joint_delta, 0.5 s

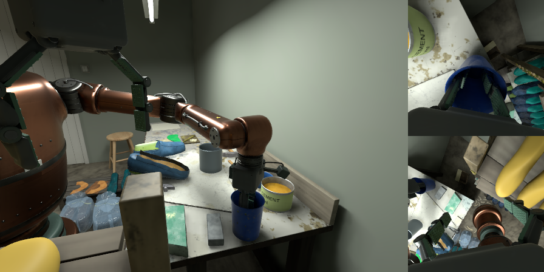R joints 111 30 -51 79 97 -115 77, 659 30 1008, 0 0 -100, 0 -100 0, 138. L joints 78 54 -60 73 81 -89 34, 772 337 697, 0 0 -100, 0 -100 0, 39. Torso joints 200. Camera 905 -100 1093, -50 81 -30, 85 52 -2

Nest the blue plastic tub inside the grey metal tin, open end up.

L541522523516525442507502
